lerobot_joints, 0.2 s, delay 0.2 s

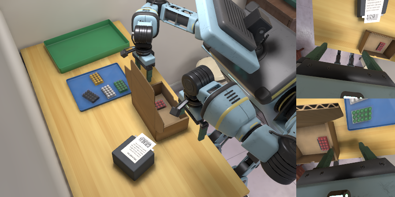R joints 114 71 -69 129 96 -100 54, 398 -313 113, 4 3 -100, 8 -100 -3, 80. L joints 146 29 -87 107 -64 98 -99, 422 91 238, 0 0 -100, 0 -100 0, 110. Torso joints 364. Base. Camera 832 587 1086, -30 -59 -75, -89 46 -1
{"right_j1.pos": 113.7, "right_j2.pos": 71.0, "right_j3.pos": -69.5, "right_j4.pos": 128.8, "right_j5.pos": 96.3, "right_j6.pos": -99.8, "right_j7.pos": 53.6, "right_grip.pos": 73, "left_j1.pos": 145.9, "left_j2.pos": 28.7, "left_j3.pos": -86.8, "left_j4.pos": 106.9, "left_j5.pos": -63.6, "left_j6.pos": 97.8, "left_j7.pos": -99.4, "left_grip.pos": 100, "t1.pos": 364.4, "forward.pos": 0.0, "left.pos": 0.0, "turn_left.pos": 0.0}

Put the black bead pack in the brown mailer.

{"right_j1.pos": 110.2, "right_j2.pos": 76.8, "right_j3.pos": -68.0, "right_j4.pos": 115.6, "right_j5.pos": 91.8, "right_j6.pos": -96.2, "right_j7.pos": 28.2, "right_grip.pos": 88, "left_j1.pos": 145.9, "left_j2.pos": 28.7, "left_j3.pos": -86.8, "left_j4.pos": 106.8, "left_j5.pos": -63.6, "left_j6.pos": 97.8, "left_j7.pos": -99.4, "left_grip.pos": 100, "t1.pos": 364.4, "forward.pos": 0.0, "left.pos": -0.1, "turn_left.pos": 0.0}
